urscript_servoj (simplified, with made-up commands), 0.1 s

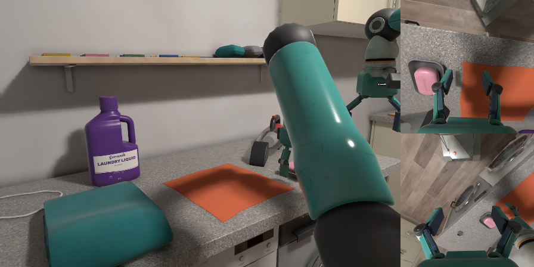R joints -43 37 72 -15 85 46, 434 65 212, 0 0 -100, 0 100 0, 96. L joints -3 35 85 -23 63 64, 547 226 61, 0 0 -100, -77 64 0, 61. Torso joints 542. Camera -257 321 356, 95 22 -22, 22 -98 -2
right: servoj([-0.7485, 0.6414, 1.2639, -0.2547, 1.4826, 0.8022])
right: rq_move(0)
left: servoj([-0.0464, 0.6099, 1.4768, -0.3972, 1.1019, 1.1155])
left: rq_move(92)
set_torso([0.542])

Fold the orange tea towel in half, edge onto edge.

right: servoj([-0.7483, 0.6421, 1.2629, -0.2547, 1.4831, 0.8020])
left: servoj([-0.0350, 0.6275, 1.5025, -0.4070, 1.0587, 1.1070])
left: rq_move(191)
